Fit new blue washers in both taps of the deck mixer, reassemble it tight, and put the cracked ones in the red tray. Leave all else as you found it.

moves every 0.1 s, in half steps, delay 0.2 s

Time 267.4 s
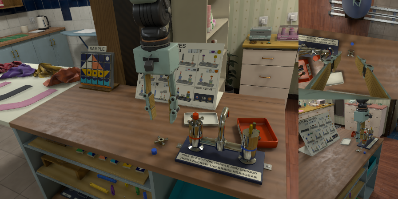C527 R498606418501600499411501546064e468423365

R500558500
R501530499
R503512500
hold
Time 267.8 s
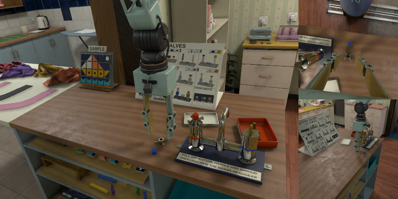C527 R497621419500600499411500546064e472432372

hold
hold
R500512500
R500526500
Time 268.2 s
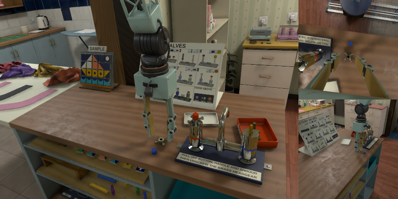C527 R497622419500600500411500546064e472432372

R500530500
R500522500
R500510500
hold
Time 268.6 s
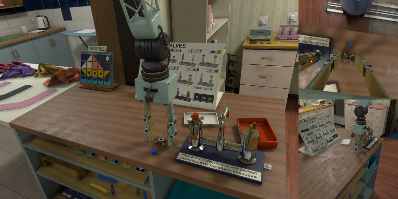C527 R497627419500600500411500546064e474436374

hold
R499500499500500500471
hold
hold
